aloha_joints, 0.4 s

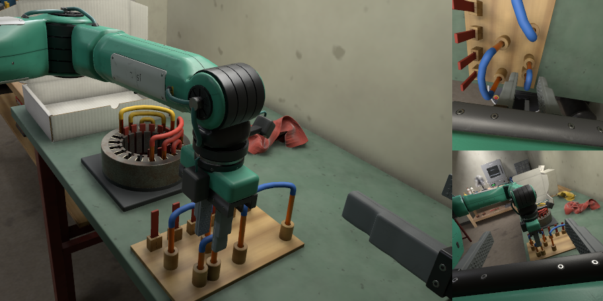R joints 25 35 15 121 -63 82 -23, 467 -247 316, 16 99 -7, 98 -16 -12, 110. L joints 83 21 -84 108 -94 96 85, 491 8 93, -1 0 -100, -3 -100 0, 30. Torso joints 572. Camera 170 -353 496, 59 64 -48, 76 -64 9
[1.452, 0.369, -1.462, 1.890, -1.647, 1.667, 1.479, 0.27, 0.441, 0.603, 0.260, 2.118, -1.102, 1.437, -0.399, 1.00, 0.572]

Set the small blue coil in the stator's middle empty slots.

[1.449, 0.368, -1.464, 1.887, -1.650, 1.666, 1.485, 0.00, 0.440, 0.603, 0.260, 2.118, -1.102, 1.437, -0.399, 1.00, 0.572]
